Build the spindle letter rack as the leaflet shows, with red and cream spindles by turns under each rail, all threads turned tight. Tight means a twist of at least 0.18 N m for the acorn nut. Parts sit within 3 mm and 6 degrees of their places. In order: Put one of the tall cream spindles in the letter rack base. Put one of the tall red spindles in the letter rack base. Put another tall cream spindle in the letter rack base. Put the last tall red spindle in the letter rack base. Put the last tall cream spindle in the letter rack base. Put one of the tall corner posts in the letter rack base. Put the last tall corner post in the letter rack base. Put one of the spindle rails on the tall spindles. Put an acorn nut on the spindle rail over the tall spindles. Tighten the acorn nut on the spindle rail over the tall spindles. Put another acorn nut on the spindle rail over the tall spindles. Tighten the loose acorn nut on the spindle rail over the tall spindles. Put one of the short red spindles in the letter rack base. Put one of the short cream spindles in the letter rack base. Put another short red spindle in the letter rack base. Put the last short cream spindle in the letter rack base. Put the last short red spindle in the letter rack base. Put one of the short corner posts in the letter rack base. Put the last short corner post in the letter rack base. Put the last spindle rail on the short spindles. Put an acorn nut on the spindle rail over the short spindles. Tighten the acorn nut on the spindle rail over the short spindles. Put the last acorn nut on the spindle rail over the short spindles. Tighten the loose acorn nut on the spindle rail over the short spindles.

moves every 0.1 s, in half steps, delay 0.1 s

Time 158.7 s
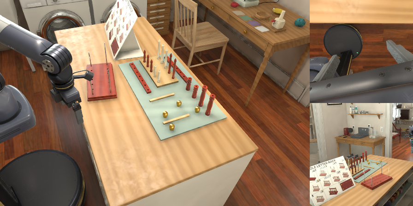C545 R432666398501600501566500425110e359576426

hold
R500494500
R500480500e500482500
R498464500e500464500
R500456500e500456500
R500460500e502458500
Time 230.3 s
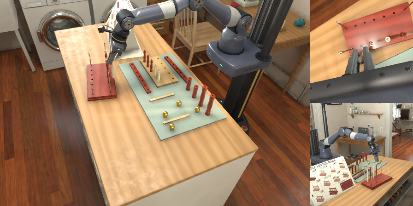C545 R448682492463592493479499598011e546617532

R487554490
R498528499
hold
hold
R501498503
hold
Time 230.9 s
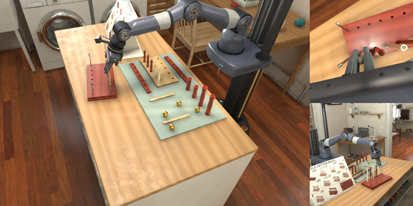C545 R446690490462592492479500598011e545622531

R502500501
R502504501498500499500
R502506501497500498500
R501506503
R502508501
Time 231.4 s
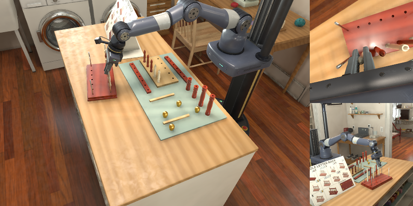C545 R446691490463592491479501598011e544623531

R502510501
R502510501
R502508501
R502508501
R502508501
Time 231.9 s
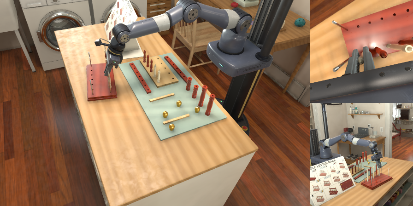C545 R446694490463592491479501598011e544625531

hold
hold
R502498501
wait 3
R502498501500500500514
hold
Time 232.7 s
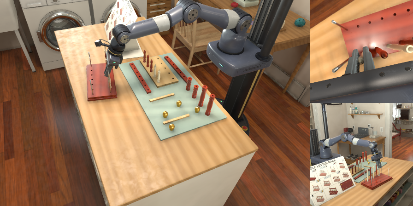C545 R446694490463592491479501598011e544625531

hold
R501498503
R501494503
R502478504
R502458504
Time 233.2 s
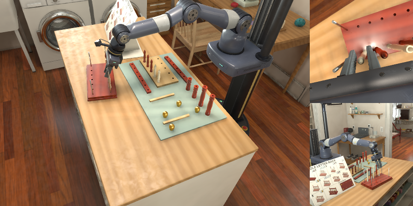C545 R446694490463592491479501598025e544625531

R503440502
R508428502
R528426503499498502500
R552436503499496502511
R578460497500494500500
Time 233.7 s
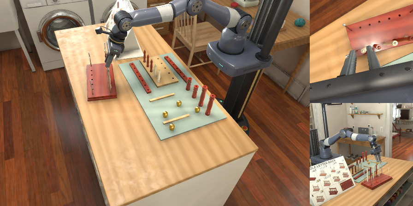C545 R450677490462592490478501597025e547616532

R596488491500494500500
R603504486
R604508485502496501500
R604508485502494501500
R604508485499494502500
